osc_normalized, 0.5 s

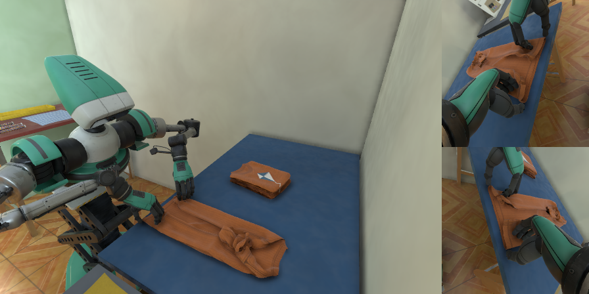R 422 -60 20, 1 0 -100, 71 71 1, 39, tips 15 20 125, 21 74 126, 4 74 125, -12 74 122, -28 76 109. L 427 115 19, 0 1 -100, -71 70 1, 40, tips 15 -20 125, 21 -74 126, 4 -74 125, -12 -75 122, -28 -77 109. Base. Camera 957 -482 585, -45 79 -41, 87 50 1

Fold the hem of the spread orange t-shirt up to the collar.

[0.004, -0.003, -0.022, 0.000, 0.000, 0.000, 0.18, 0.000, 0.000, 0.000, 0.000, 0.000, 0.000, 0.000, 0.000, 0.000, 0.000, 0.000, 0.000, 0.000, 0.000, 0.000, -0.001, 0.000, -0.026, 0.000, 0.000, 0.000, 0.18, 0.000, 0.000, 0.000, 0.000, 0.000, 0.000, 0.000, 0.000, 0.000, 0.000, 0.000, 0.000, 0.000, 0.000, 0.000, 0.000, 0.000, 0.000]
